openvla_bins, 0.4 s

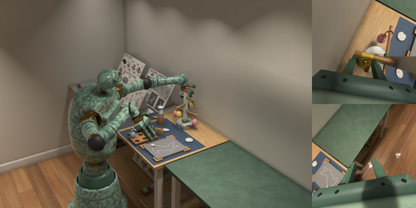R -25 190 2050, 58 78 21, -25 42 -87, 46. L 272 6 2806, 31 95 8, -72 29 -63, 42. Base. Camera 1368, 0 -90 -43

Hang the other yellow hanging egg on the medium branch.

128 128 128 128 128 128 106 136 141 126 128 128 128 92 128 128 128
